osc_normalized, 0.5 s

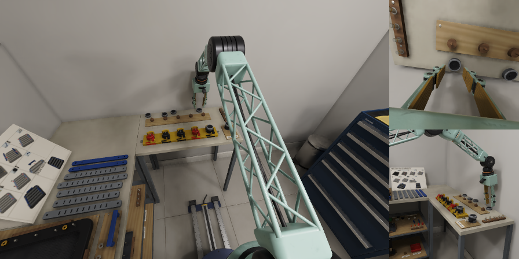R 1128 -30 62, 19 0 -98, 0 100 0, 61. Base. Camera 62 196 780, 72 -13 -68, -17 -99 0

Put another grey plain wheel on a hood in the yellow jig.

[0.000, -0.001, -0.089, 0.000, 0.000, 0.000, 0.31, 0.000, 0.000, 0.000]
